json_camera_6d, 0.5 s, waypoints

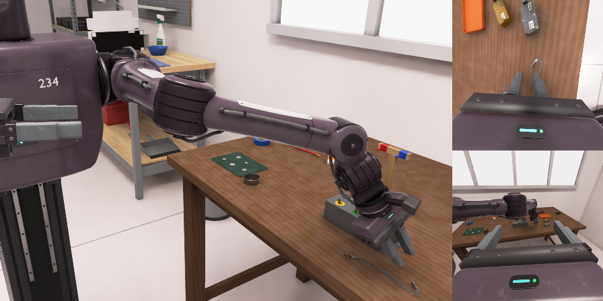R -217 -42 558, 93 -6 37, 37 27 -89, 110. L 352 208 799, 52 81 28, -76 58 -28, 24. Camera 555, 2 -92 -38
{"right": {"position": [-0.217, -0.042, 0.558], "rotation": [0.051, -0.962, -0.269, 0.374, 0.268, -0.888], "gripper": 0.110}, "left": {"position": [0.352, 0.208, 0.799], "rotation": [0.386, 0.067, -0.920, -0.763, 0.584, -0.278], "gripper": 0.024}}

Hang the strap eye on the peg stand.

{"right": {"position": [-0.216, -0.042, 0.559], "rotation": [0.052, -0.962, -0.268, 0.375, 0.267, -0.888], "gripper": 0.110}, "left": {"position": [0.334, 0.201, 0.817], "rotation": [-0.233, 0.362, -0.903, -0.838, 0.396, 0.375], "gripper": 0.024}}
